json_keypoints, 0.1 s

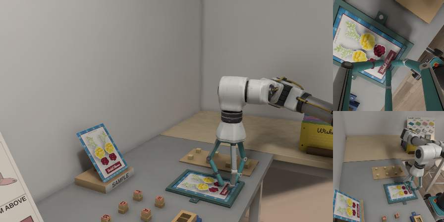R 544 49 28, 1 0 -100, -100 -9 -1, 20, tips 0 -19 198, 13 8 198, -13 7 198. Base. Camera 244 818 464, 55 -80 -24, -83 -56 -1
{"arm": {"points": [542.9, 49.2, 147.6, 563.5, 51.0, 27.7, 523.9, 47.6, 27.5], "thumb": [0.0, -18.8, 198.1], "index": [12.9, 7.7, 197.8], "middle": [-12.8, 7.5, 197.7]}, "base": [0.0, 0.0, 0.000]}

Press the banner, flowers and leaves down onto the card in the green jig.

{"arm": {"points": [542.7, 49.3, 152.6, 568.8, 51.8, 32.7, 517.3, 47.4, 32.5], "thumb": [0.0, -22.4, 199.0], "index": [19.6, 11.2, 199.6], "middle": [-19.4, 11.0, 199.4]}, "base": [0.1, 0.1, 0.000]}
